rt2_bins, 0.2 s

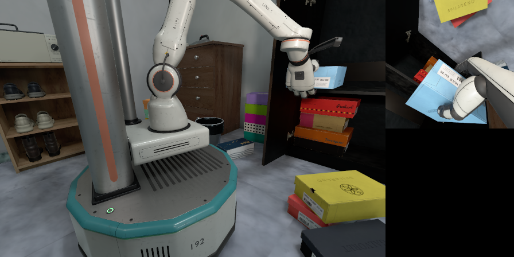R 725 -168 573, 96 27 -1, 0 0 -100, 85, tips 21 14 177, 30 120 178, 6 120 178, -18 120 173, -39 125 155. Base. Camera -168 -627 614, 45 84 -31, 88 -48 -4

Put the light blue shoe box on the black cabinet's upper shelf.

0 142 134 127 128 128 128 125 128 128 128 128 128 128 128 128 128 128 128 128 128 127 128 128 128 128
